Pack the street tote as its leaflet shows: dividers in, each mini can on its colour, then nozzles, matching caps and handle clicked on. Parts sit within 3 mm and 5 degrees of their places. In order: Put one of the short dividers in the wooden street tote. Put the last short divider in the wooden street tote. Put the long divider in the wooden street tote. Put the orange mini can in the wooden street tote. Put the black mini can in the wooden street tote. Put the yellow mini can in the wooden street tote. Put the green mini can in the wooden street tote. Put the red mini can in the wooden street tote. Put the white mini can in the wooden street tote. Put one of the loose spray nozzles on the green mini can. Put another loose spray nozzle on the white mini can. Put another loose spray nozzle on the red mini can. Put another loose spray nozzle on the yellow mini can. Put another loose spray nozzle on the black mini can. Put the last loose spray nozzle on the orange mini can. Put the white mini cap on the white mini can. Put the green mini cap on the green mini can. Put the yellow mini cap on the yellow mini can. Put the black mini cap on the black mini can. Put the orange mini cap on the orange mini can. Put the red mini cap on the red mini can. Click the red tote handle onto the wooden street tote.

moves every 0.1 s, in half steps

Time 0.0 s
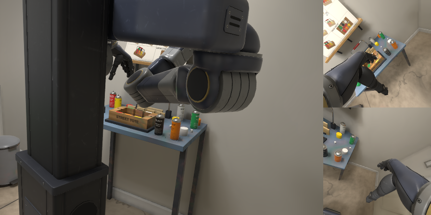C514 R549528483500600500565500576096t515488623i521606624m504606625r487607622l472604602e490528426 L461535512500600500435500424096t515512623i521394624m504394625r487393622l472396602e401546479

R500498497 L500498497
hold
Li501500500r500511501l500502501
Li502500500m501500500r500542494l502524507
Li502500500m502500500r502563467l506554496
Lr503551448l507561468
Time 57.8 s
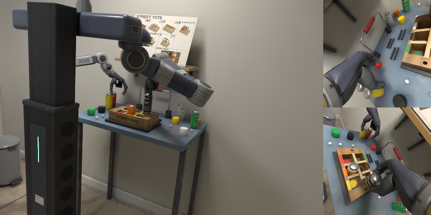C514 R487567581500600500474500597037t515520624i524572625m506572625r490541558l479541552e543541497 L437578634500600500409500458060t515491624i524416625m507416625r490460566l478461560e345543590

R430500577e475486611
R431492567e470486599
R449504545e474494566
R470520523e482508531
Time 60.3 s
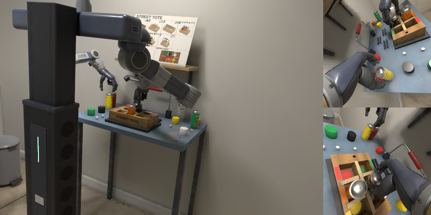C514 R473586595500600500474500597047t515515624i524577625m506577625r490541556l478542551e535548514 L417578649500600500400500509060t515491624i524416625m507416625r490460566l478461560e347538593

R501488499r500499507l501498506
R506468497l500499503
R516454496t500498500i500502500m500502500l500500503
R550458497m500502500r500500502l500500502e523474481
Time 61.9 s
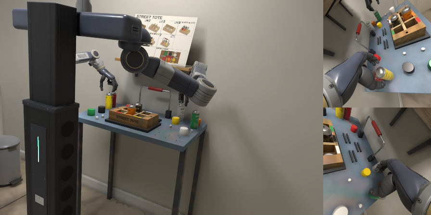C514 R542574592500600500474500597060t515510624i524584625m506584625r490540566l479540559e545538492 L418578649500600500400500509060t515491624i524416625m507416625r490460566l478461560e347538593

R594506489
R565518491
R534528495
R511520498
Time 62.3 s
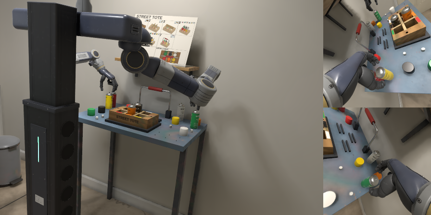C514 R557577590500600500474500597060t515510624i524584625m506584625r490540566l479540559e545539493 L418578649500600500400500509060t515491624i524416625m507416625r490460566l478461560e347538593

R501506499
hold
hold
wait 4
R497498500
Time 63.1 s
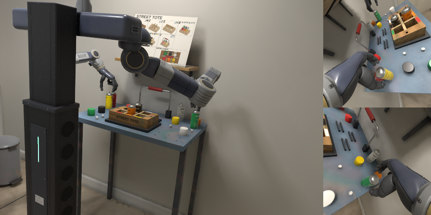C514 R558578591500600500474500597060t515510624i524584625m506584625r490540566l479540559e545539493 L418578649500600500400500509060t515491624i524416625m507416625r490460566l478461560e347538593

hold
R499498499
hold
L500500500
L506510503
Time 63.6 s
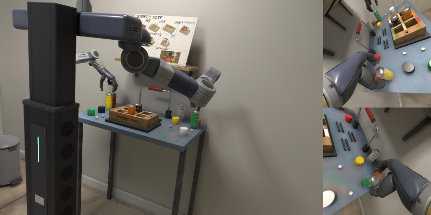C514 R557578591500600500474500597060t515510624i524584625m506584625r490540566l479540559e545539493 L418578649500600500400500509060t515491624i524416625m507416625r490460566l478461560e347538593

L511522509t500495500i500504500m500504500
L511530509i500505500m500505500
L510530505t500495500i500505500m500505500
L506528500t500496500i500505500m500505500
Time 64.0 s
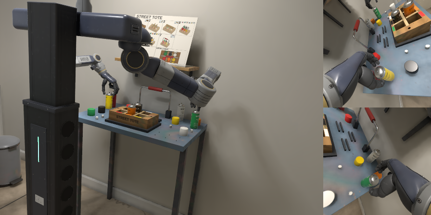C514 R558578591500600500474500597060t515510624i524584625m506584625r490540566l479540559e545539493 L420585651500600500400500509051t515486624i524421625m507421625r490460566l478461560e350540594

L500522500t500496500i500505500m500505500
L499512499t500496500i500505500m500505500
Lt500496500i500505500m500505500
Lt500496500i500505500m500505500
Lt500501500i500505500m500502500
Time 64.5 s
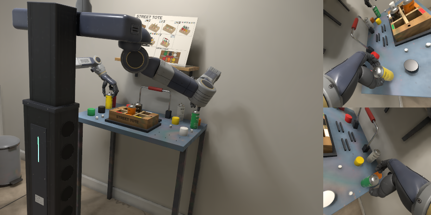C514 R557578591500600500474500597060t515510624i524584625m506584625r490540566l479540559e545539493 L420588651500600500400500509041t515483625i524427625m506427625r490460566l478461560e351542594

Lt500495499i499502499m500502499
L497496497t501484497i499506499m500506498r500500498l501499498
L500476492t502474494i499509498m499510497r500500497e494484505
L508452482500498500500t502474493i499512497m499511496l501499497
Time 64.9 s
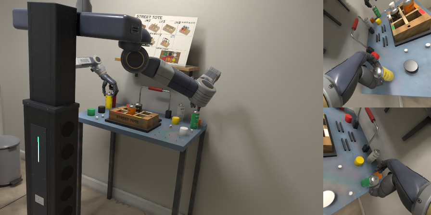C514 R557579591500600500474500597060t515510624i524584625m506584625r490540566l479540559e545539493 L421586650500600500400500509038t515480624i524428625m506427625r490460564l479461558e350541594

L523442454500494500500t502474494i498514497m499514496r500500497
L538444426500490500500m500514496r500500497l500500498
L545448414500490500500r500500497l500500498
L547448412500490500500t502474493m500513496r500500497l500500498e485490495
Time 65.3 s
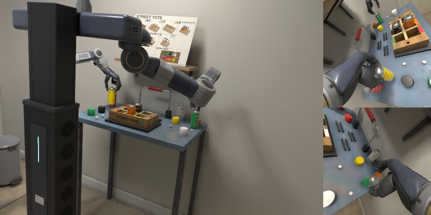C514 R557578591500600500474500597060t515510624i524584625m506584625r490540566l479540559e545539493 L428574637500600501400500503037t515480624i524428625m506428625r490460561l479460555e345539592

L545450414499490499500e489484500
L544450412499488499500r500499497l500499498
L547452412499488499500
L551454414500488500500
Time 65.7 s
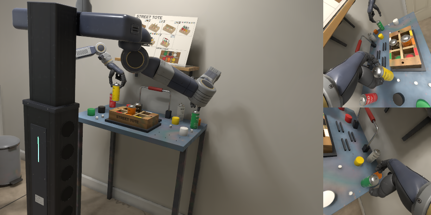C514 R557578591500600500474500597060t515510624i524584625m506584625r490540566l479540559e545539493 L438563618500600501400500494037t515480624i524428625m506428625r490459558l479459553e343536592

L558458416499488501500r499499499l500499498e533468529
L562464417499488499500e544464533
L568470420499486499500
L572474422500484500500r500499499
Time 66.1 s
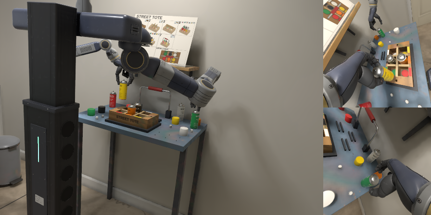C514 R558579591500600500474500597060t515510624i524584625m506584625r490540566l479540559e545539493 L450556602500600500401500486037t515480624i524428625m506428625r490458557l478458551e353529599

L575480425500484500500
L577486428499484499500e597468527
L579496429499484499500e606472519
L576512432499484499500e603482510
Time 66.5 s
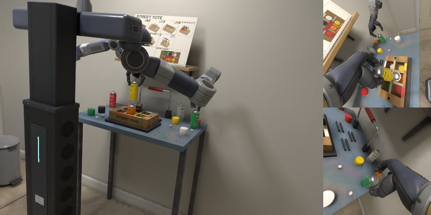C514 R558578591500600500474500597060t515510624i524584625m506584625r490540566l479540559e545539493 L468553586500600500403500474037t515480624i524428625m506428625r490458556l478458551e374522605

L563540444499488499500
L544564459500492500500
L522568477500494500500
L506554492
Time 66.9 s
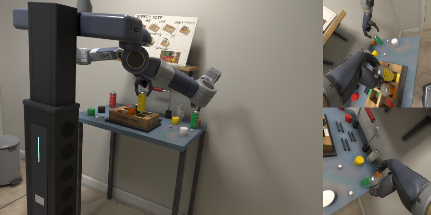C514 R558579591500600500474500597060t515510624i524584625m506584625r490540566l479540559e545539493 L481563575499600500406499467037t515480624i524428625m506428625r490458556l478458551e388526605

L497528497
hold
hold
hold
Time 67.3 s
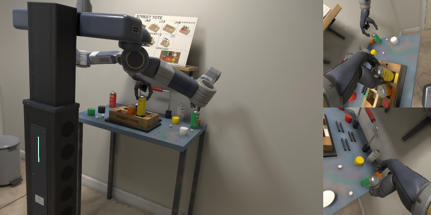C514 R558578591500600500474500597060t515510624i524584625m506584625r490540566l479540559e545539493 L481569574500600500406500466037t515480624i524428625m506428625r490458556l478458551e388529604

hold
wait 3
L497498500
L496498501
hold
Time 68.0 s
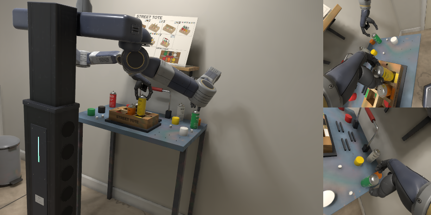C514 R558579591500600500474500597060t515510624i524584625m506584625r490540566l479540559e545539493 L481569575500600500406499466037t515480624i524428625m506428625r490458556l478458551e388529604

hold
hold
R501510507 L497502500
R505522514t500504500i500496500m500496500 L497506500499500499500
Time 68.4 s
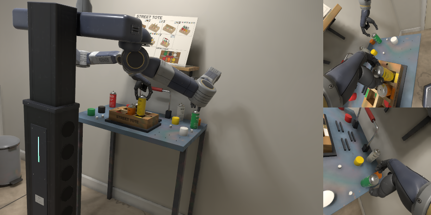C514 R558579591500600500474500597060t515510624i524584625m506584625r490540566l479540559e544540494 L481569575500600500406500466037t515480624i524428625m506428625r490458556l478458551e387529604

R505528514t500505500i500495500m500495500 L499522501e493510498
R504528510500500500500t500505500i500495500m500495500 L497538500e492516497
R501526504t500504500i500495500m500495500 L497552500e493528493
R497522500t500504500i500495500m500495500 L497560497t501474494r500499500e492534491
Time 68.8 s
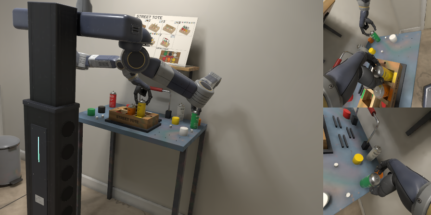C514 R560586594500600500474500597049t515515624i524578625m506578625r490540566l479540559e543542497 L481577575500600499406500466037t515480624i524428625m506428625r490458556l478458551e386533603

R496512498t500504500i500495500m500495500 L497550497e493526493
Rt500504500i500495500m500495500 L499534499t501480496i499510498m500510497
Rt500504500i500495500m500495500 L497516500t501493499i500503499m500503499
Rt500499500i500501500m500495500 L497504500t501501500i500499500m500499500r500501500
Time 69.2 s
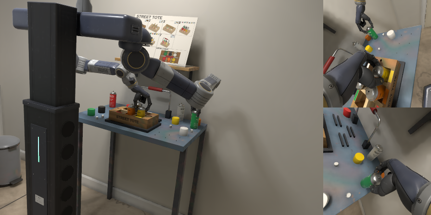C514 R559588594500600500474500597041t515518625i524573625m506573625r490540566l479540559e543542497 L481585575500600499406500466038t514481625i524428625m506428625r490457556l478458551e385537602

Rt501509499i499496500m500497499r500500499 Lt501502500i500498500m500498500
R499494499t501519496i499492498m500493497r500500497l500500498 Lt500503500i500497500m500497500
R496474498t502524495i499489498m500492497 Lt500504500i500496500m500496500
R486450500t501518496i499492498m500493497r500500497l501500497e510476499 Lt500507500i500491500m500492500r500502503l500502504
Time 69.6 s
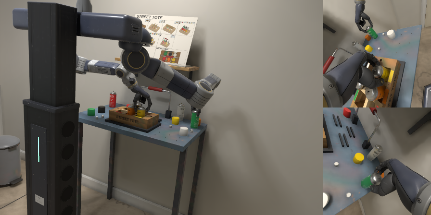C514 R559586594500600500474500597038t515520624i524573625m506572625r490540564l479540557e543542497 L481586575500600499406500466045t515484625i524425625m506424625r490458556l478458551e385537602

R456442497t501519496i499491498m500492497r500500497e510478490 L497494497t500505500i500493500r500502506l500501503
R427444495t501520495i498490498m500491497l501501498e507486488 L496488498l501502506
R408452493t502523494i498488497m500489497r500500497l500500498e505492487 L496468498
R401460494t502524493l500500498e504492493 L493450504t500502500i500498500m501498500r500500502l500500503
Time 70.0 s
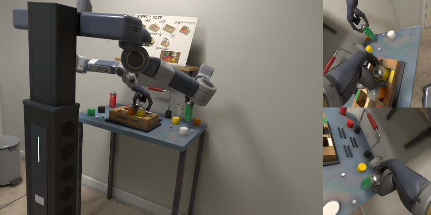C514 R546574593500600500474500597038t515520624i524573625m506572625r490540561l479540555e545538493 L481583575500600499406500466056t515489625i524418625m506418625r490460562l479461557e385536602

R400464495t502524494r500501497l500500498e503492500 L479440525r500500502l500500502
R400464495r500501497l500501498e503490509 L463444548500498500500r500500502l500500502
R398464497i499487497l500501498e502488514 L450470569m500499500r500500502
R398466494e502486523 L441496580500498500500r500500502
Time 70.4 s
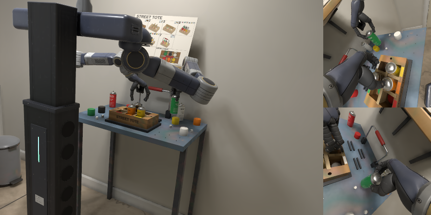C514 R524567592500600500474500597037t515520624i524573625m506572625r490541557l478541552e546536494 L474573585500600499406500465059t515491625i524416625m507416625r490460565l478461559e375530604

R400466495r500501499l500501499e502482528 L438508586
R400464495e500480538 L439512584500498500500
R401464494e497478547 L439512584
R401464494m499488496r499501499e496476551 L438512583500498500500
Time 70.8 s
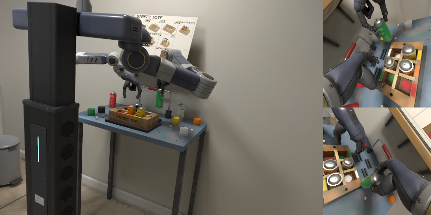C514 R502560591500600500474500597037t515520624i525573625m507572625r490542556l478542551e546532501 L461575604500600499407500464060t515491625i524416625m506416625r490460566l478461559e358531601

R401466494e493472556 L441510583501496499500
R401468497e487472565 L441506583
R401474508e476472580 L441502583501498501500
R402482521e466476587 L441500586501496501500
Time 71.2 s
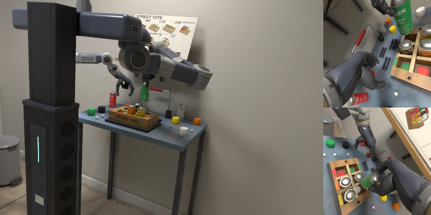C514 R480553592500600500474500597037t515520624i525572625m506572625r490542556l478542551e543525516 L448577623500600500408500462060t515491625i524416625m506416625r490460566l478461559e347531596

R407498535e456484588 L441498586
R414516542e449496580 L442496584500498500500
R434544535e460512554 L442494584500498500500
R457566521 L444490583501496501500
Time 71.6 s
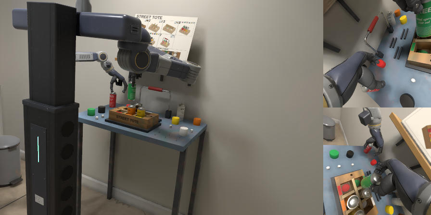C514 R462557600500600500474500597037t515520624i525572625m506572625r490542556l478542551e533524532 L434576643501600499408500460060t515491625i524416625m506416625r490460566l478461559e343531594

R483566508 L445490579
R496550498 L450494572501498501500
R502526496 L466508551e510498505
L481522529
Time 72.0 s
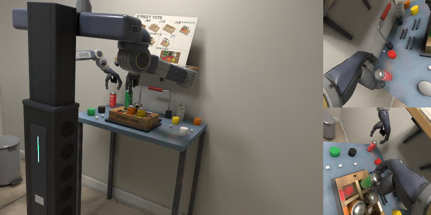C514 R459569602500600500474500597037t515520624i525572625m506572625r490542556l478542551e531531533 L424576658500600499409500458060t515491625i524416625m506416625r490460566l478461559e345531595

L491516511
hold
hold
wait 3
R501498499
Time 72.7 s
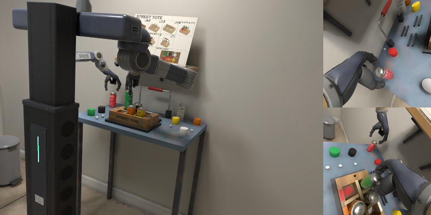C514 R459569602500600500474500597037t515520624i525572625m506572625r490542556l478542551e531531533 L423578660500600500409500458060t515491625i524416625m506416625r490460566l478461559e345531595

R503498497 L503498494
hold
hold
L503498497
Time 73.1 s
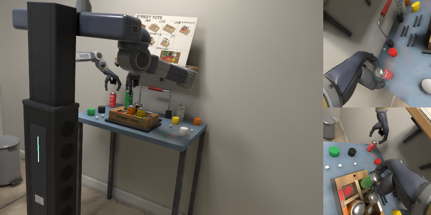C514 R459569602500600500474500597037t515520624i525572625m506572625r490542556l478542551e531531532 L423578660500600500409500458060t515491625i524416625m506416625r490460566l478461559e345531595

hold
L501500499501498499500
R502500496500500503500 L504514507
R502506496 L509532516500500500500t500497500i500503500m500503500
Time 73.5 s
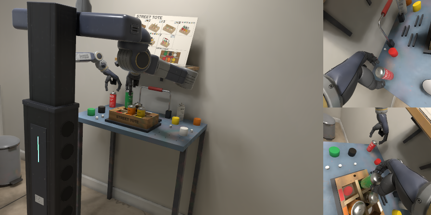C514 R459569601499600500474500597037t515520624i525572625m506572625r490542556l478542551e531531532 L423580661500600500410500457060t515491625i524416625m506416625r490460566l478461559e346532595

R503520497500500503500 L511540515t500496500i500505500m500505500
R503538497 L505538506m500505500
R500554497e499524490 L500522500t500496500i500505500m500505500
R500562497 Lt500496500i500505500m500505500
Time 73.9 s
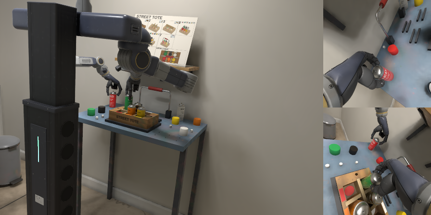C514 R459577602498600500474500597037t515520624i525572625m506572625r490542556l478542551e531536530 L425588663500600500409500458050t515487625i524421625m506421625r490460566l478461559e349536596

R502550496 L500498497t500496500i500505500m500505500
R500534494t501519496i498490498m500491497 Lt500496500i500505500m500505500
R500518497t500507499i499496499m500496499 Lt500496500i500505500m500505500
R501506499t500499500i500501500m500501500 Lt500495500i500505500m500505500
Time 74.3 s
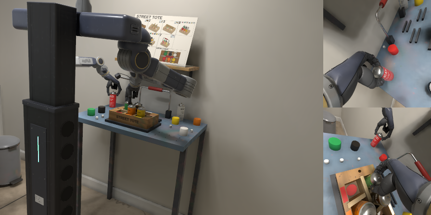C514 R459586601498600500474500597037t515520624i524573625m506572625r490542556l478542551e531540528 L425588663500600500409500458041t515483625i524427626m506427625r490460566l478461559e349536596

Rt500498500i500502500m500502500 Lt500496499i499502499m500502499
Rt500498500i500503500m500504500 L499496496t501486498i499506499m500506498r500499498l500500498
Rt500497500i500504500m500504500 L500476492t502477494i498510497m500510496r500500497l501500497
Rt500492500i500508500m500508500r500498503l500500502 L502454482t502473493i499513497m499512496e486472502
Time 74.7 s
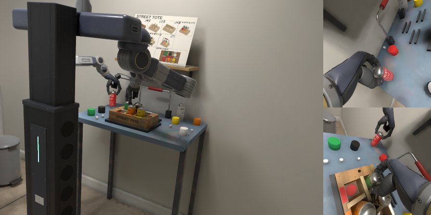C514 R460586601498600500474500597046t515516624i524577625m506577625r490542556l478542551e531540528 L425585662500600500409500458038t515481624i524428625m506428625r490460564l479461557e349536596

R499494496t500494500i500506500r500498506l501498505 L504450449t502473493i499514497m499514496r500500497l501499497e468474492
R499488496r500499505l500499503 L504458414500502500500r500500497
R502470496r500500503l501498505 L505466397i498514497l500500498
R506452495t500498500i499503500m501502500r500500502 L505470394500502500500r500500497l500500498
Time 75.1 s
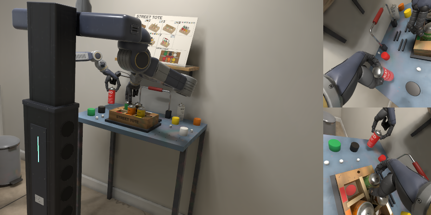C514 R460582601498600500474500597057t515511624i524582625m506582625r490541562l478540557e531539529 L425576644500600501409500458037t515481624i524429625m506429625r490460561l479460555e339532591

R530450480504500502500e528476477 L506474393e461490473
R559458461508500500500t500499500r500500502l500500502e546486438 L508474391499502501500r500499497l500499498e465486478
R578476449510500502500m500501500r500500502e551502405 L513472391499504501500e475488485
R587494443511500503500r500500502e546514385 L522474392e486490491
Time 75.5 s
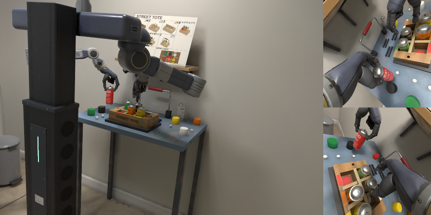C514 R473574593497600506474493596060t515509624i523584625m507584625r490540564l478539559e539536516 L427571621500600501408500460037t515481624i524429625m506429625r490459558l479459552e331530585

R595504455513500502500r500500502e535514379 L533476398500504500500r499499499l500499499e501490504
R598504473513500502500e523508388 L546478405500504500500e521488522
R598504499511500503500e513500417 L559480414497504500500e543486540
R597506522508500503500 L570484420497504500500r500499499l500500499e565484552
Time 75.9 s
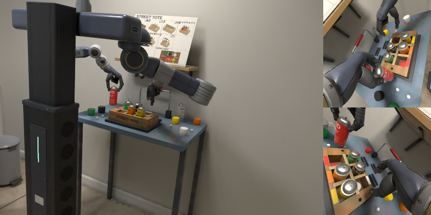C514 R494576590495599515474484595060t515509624i523584625m506584625r490540566l478539559e545538492 L439566601500600500407500463037t515481624i524429625m506429625r490458557l478458552e335527589

R592504543507500502500 L576484426500504500500
R586504554506500500500 L573488432500504500500
R582504558506500500500 L553506451499504499500
R580502559507500502500 L528524471
